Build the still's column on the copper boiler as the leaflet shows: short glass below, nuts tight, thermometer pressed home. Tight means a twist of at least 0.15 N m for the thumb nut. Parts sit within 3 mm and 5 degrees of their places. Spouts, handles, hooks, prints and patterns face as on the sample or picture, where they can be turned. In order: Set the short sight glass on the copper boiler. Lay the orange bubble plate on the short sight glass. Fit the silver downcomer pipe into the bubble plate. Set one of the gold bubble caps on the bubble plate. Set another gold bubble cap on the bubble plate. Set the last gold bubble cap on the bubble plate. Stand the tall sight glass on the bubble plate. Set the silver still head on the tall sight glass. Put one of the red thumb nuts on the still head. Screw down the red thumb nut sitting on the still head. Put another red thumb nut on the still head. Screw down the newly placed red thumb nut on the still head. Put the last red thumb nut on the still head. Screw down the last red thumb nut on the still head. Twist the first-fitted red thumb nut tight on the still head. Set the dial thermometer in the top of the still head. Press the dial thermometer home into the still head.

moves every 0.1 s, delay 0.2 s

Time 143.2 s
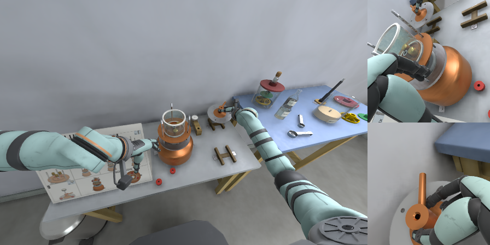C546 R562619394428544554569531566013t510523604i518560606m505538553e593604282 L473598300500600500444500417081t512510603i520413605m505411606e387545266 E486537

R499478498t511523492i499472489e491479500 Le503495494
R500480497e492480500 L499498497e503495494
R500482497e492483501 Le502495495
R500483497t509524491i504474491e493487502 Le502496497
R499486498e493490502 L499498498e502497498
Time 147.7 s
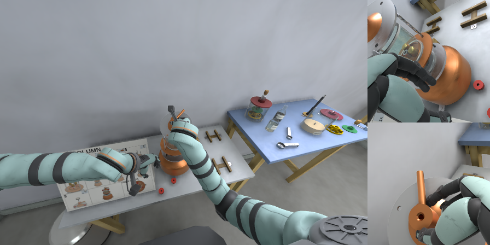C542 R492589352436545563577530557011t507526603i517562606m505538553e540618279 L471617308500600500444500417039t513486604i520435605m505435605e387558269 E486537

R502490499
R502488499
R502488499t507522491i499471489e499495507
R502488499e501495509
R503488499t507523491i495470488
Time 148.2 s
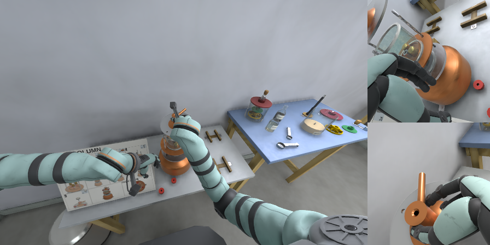C542 R493587353436545562576530557012t514525604i520562606m505538553e540617280 L471617308500600500444500417039t513486604i520435605m505435605e387558269 E486537

R502488499t510523490i489471487
hold
R501493497t502522491i505472490
hold
hold
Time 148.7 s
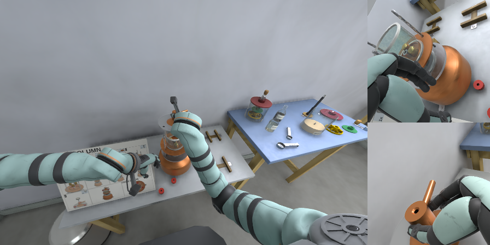C542 R494583353436545562576531557013t518524604i512560605m505538553e538615282 L471617308500600500444500417039t513486604i520435605m505435605e387558269 E486537

hold
hold
Rt509522492
R502496497
R502496497
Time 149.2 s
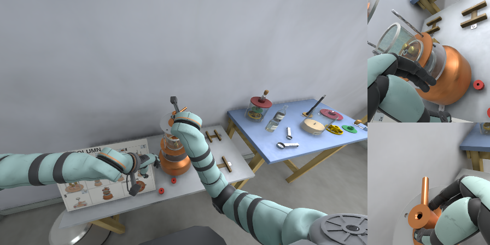C542 R494583353436545562576530557013t508524603i512561605m505538553e538615283 L471617308500600500444500417039t513486604i520435605m505435605e387558269 E486537

hold
hold
R500499497500501501500t509523491
R499502496501502502500
R499503495501503502500
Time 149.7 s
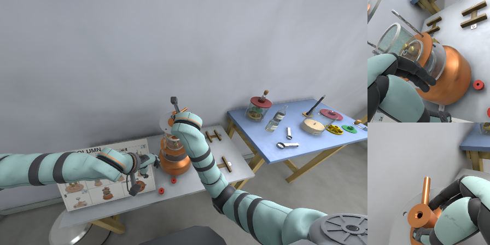C542 R494583353436545562576530557013t510524603i512561605m505538553e538615282 L471617308500600500444500417039t513486604i520435605m505435605e387558269 E486537

R499504495501503502500
R498504495501503502500
R499504496501503503500
R499503496500502503500
R499503496500502502500e503502499
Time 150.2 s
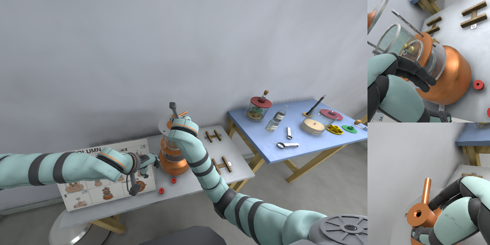C542 R493587352438542566578533553013t512524604i512561605m505538553e539617280 L471617308500600500444500417039t513486604i520435605m505435605e387558269 E486537

hold
hold
hold
hold
R501497498501500499500t508523491i504473491
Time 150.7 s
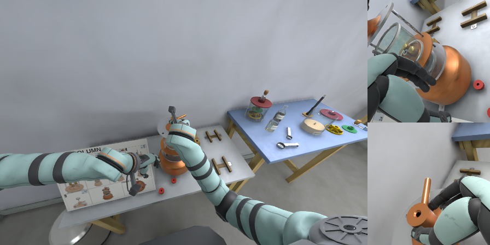C542 R492590352438539568578535551013t512524604i512561605m505538553e541618278 L471617308500600500444500417039t513486604i520435605m505435605e387558269 E486537

R502498498501500498500
R502498497501500498500
R501498497501499498500
R501498498501499498500
R501497498501500498500
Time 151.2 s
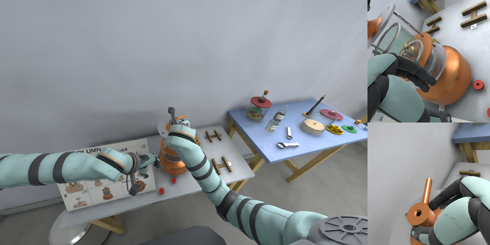C542 R492590352439540568579533551013t513524604i511561605m505538553e541618278 L471617308500600500444500417039t513486604i520435605m505435605e387558269 E486537

hold
R501496497
hold
hold
R501496498501499500500
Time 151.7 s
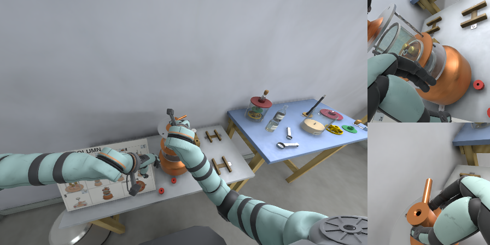C542 R492591352440541568580530552013t513524604i511561605m505538553e542618279 L471617308500600500444500417039t513486604i520435605m505435605e387558269 E486537

R501496498501499499500
R501496498502499498500
R501496498502498498500
R502497497502498499500
hold
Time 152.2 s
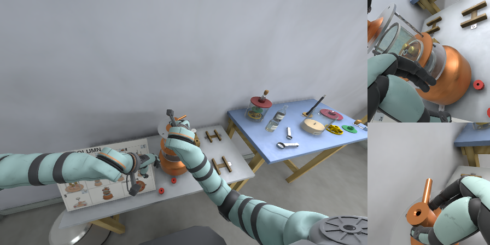C542 R492591352439541568579528554013t513524604i511561605m505538553e543618279 L471617308500600500444500417039t513486604i520435605m505435605e387558269 E486537

R501496498
hold
hold
Rt508522491
hold
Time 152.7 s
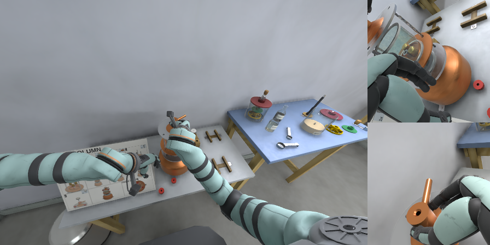C542 R492591352438541568579527556013t514524604i511561605m505538553e545619279 L471617308500600500444500417039t513486604i520435605m505435605e387558269 E486537

R502496497
hold
R502498497
R501499497
R501499498
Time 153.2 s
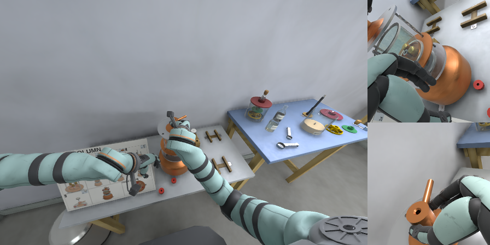C542 R492592351438541568579527556013t516524604i512561605m505538553e545619279 L471617308500600500444500417039t513486604i520435605m505435605e387558269 E486537

R502500498
R502501498
R501501499500500500500
hold
hold
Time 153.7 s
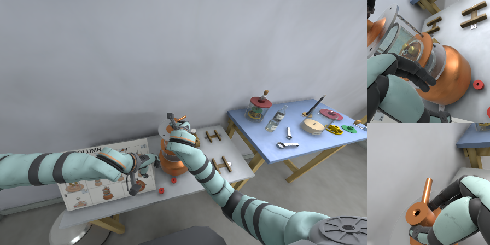C542 R492593351439540568579526556013t515523604i512560605m505538553e546619279 L471617308500600500444500417039t513486604i520435605m505435605e387558270 E486537

R501499500t505524491
R501498500
R500497500
R500497500
R501497500
R501497500
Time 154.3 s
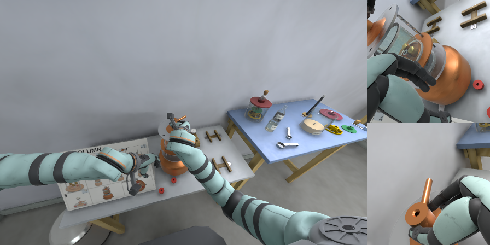C542 R492593352439541568579526556014t515522604i512559605m505538553e546619279 L471617309500600500444500417039t513486604i520435605m505435605e387558270 E486537

hold
R501494498
hold
hold
hold
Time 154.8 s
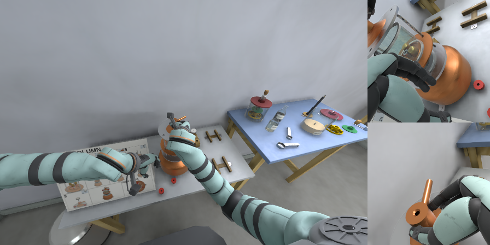C542 R492593352439541568579527556013t515523604i512560605m505538553e546619279 L471617308500600500444500417039t513486604i520435605m505435605e387558269 E486537

hold
hold
R501498498e504499504
R501500497
R501500497
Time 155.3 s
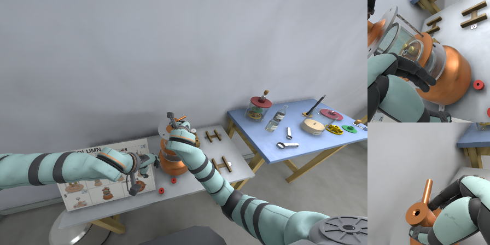C542 R492593352439541568579527556013t515523604i512560605m505538553e546619279 L471617308500600500444500417039t513486604i520435605m505435605e387558269 E486537

R501499498
R501498498
hold
hold
R501499498
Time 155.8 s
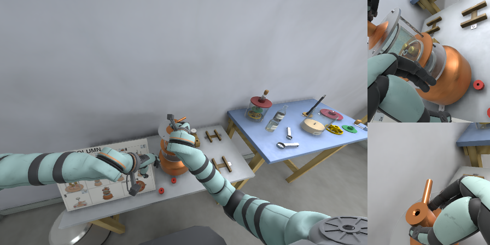C542 R492595352439541568579527556013t515523604i512560605m505538553e548619279 L471617308500600500444500417039t513486604i520435605m505435605e387558269 E486537

R501502497
R501503497
R501502498
R501501498
R501500498
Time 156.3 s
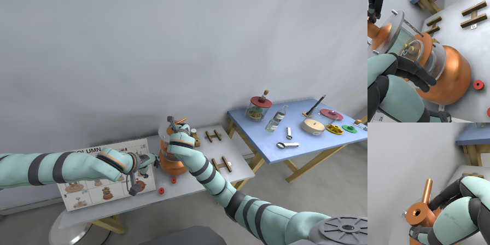C542 R492597352439541568579527556013t515523604i512560606m505538553e549620278 L471617308500600500444500417039t513486604i520435605m505435605e387558269 E486537

R501499498
hold
hold
hold
R501496498
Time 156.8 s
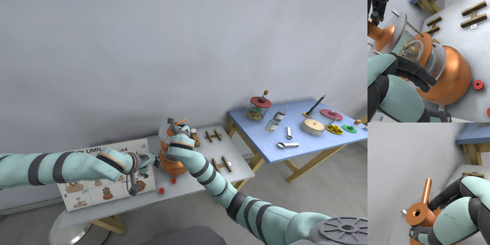C542 R492599352439540568579526556013t514523604i512560605m505538553e550620278 L471617308500600500444500417039t513486604i520435605m505435605e387558270 E486537

hold
hold
hold
hold
R501496498
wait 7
R501498498t504513496i502485496
Rt500501500i500499500
Rt500499500i500501500
R501498499t500499500i500501500
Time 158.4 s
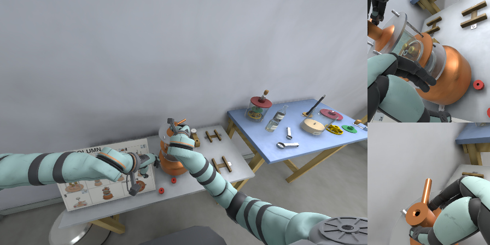C542 R492598352439540568579526556014t514523604i512561606m505538553e550620278 L471617308500600500444500417039t513486604i520435605m505435605e387558269 E486537

Rt500498500i500501500
Rt500497500i500502500
Rt500492500i501506499m500499503
Rm500500505
Ri502505499m500500505
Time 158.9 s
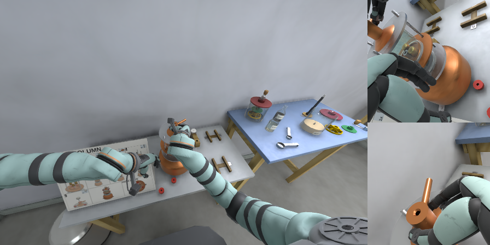C542 R492598352438540568579527556019t514520604i511564606m505538553e550620278 L471617309500600500444500417039t513486604i520435605m505435605e387558270 E486537

Rt499497500m500500505
Ri501502500m500500504
Rm500499504
Ri501501501
hold
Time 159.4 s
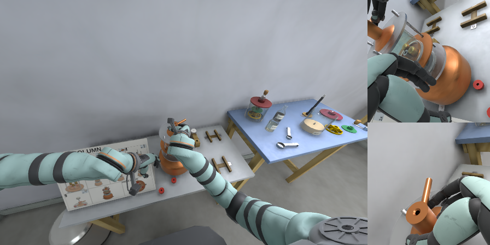C542 R492598352439541568579527556027t513513604i513568605m505537560e550620278 L471617309500600500444500417039t513486604i520435605m505435605e387558270 E486537

hold
R506497493i501500500 L502508499
R511496487 L504520498
R517494486500498498500i500499500 L506535497
R524495490499495495500t500501500i499498500e519503497 L508547496
R535498500497491490500t500503500i499497500e533499505 L508551496
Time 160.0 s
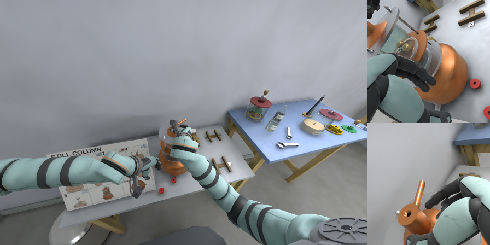C542 R495598348438541567579526556027t513513604i514569605m505536562e551621276 L472623308500600500444500417039t513486604i520435605m505435605e388562270 E486537

R545502511496487485500t500511499i500489499m500500498e546494510 L507549497
R549507517496484483500t500502500i500498500m500501500e556488511 L504537498
R550512520496483482500t500497501e562482510 L502523498
R547518521496483482500m500500501e562476507 L501511499
R544523522496484483500e556472504
